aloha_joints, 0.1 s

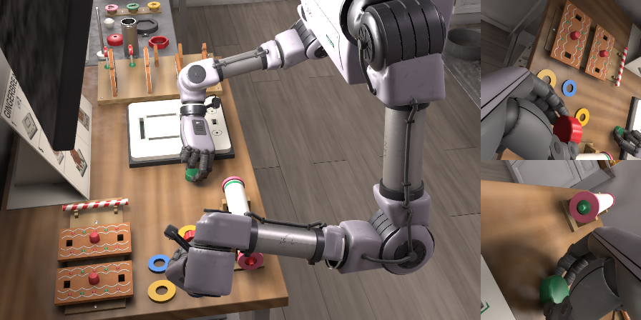R joints -21 24 106 64 -75 -115, 284 -272 878, 35 10 -93, -28 96 0, 31, tips 15 24 124, 23 70 125, 5 70 125, -11 40 64, -27 38 58. L joints -8 13 115 62 -94 63, 347 132 1033, -36 -91 -21, -57 4 82, 31, tips 15 -24 125, 23 -70 125, 5 -70 125, -12 -43 56, -28 -40 50. Torso joints 651. Base. Camera 459 1032 1926, -17 -77 -61, -98 22 0
[-0.132, 0.233, 2.000, 1.076, -1.633, 1.107, 0.32, 0.015, -0.024, 0.125, 0.023, -0.070, 0.125, 0.005, -0.070, 0.125, -0.012, -0.043, 0.056, -0.028, -0.040, 0.050, -0.365, 0.421, 1.845, 1.124, -1.305, -2.012, 0.32, 0.015, 0.024, 0.124, 0.023, 0.070, 0.125, 0.005, 0.070, 0.125, -0.011, 0.040, 0.064, -0.027, 0.038, 0.058, 0.651, 0.000, 0.000, 0.000]

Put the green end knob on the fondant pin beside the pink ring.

[-0.180, 0.239, 1.998, 1.075, -1.599, 1.070, 0.16, 0.017, -0.037, 0.122, 0.022, -0.063, 0.124, 0.005, -0.064, 0.123, -0.012, -0.043, 0.056, -0.027, -0.040, 0.051, -0.373, 0.430, 1.864, 1.128, -1.305, -1.998, 0.16, 0.016, 0.036, 0.121, 0.022, 0.063, 0.124, 0.005, 0.063, 0.123, -0.011, 0.040, 0.061, -0.027, 0.038, 0.056, 0.651, 0.000, 0.000, 0.000]
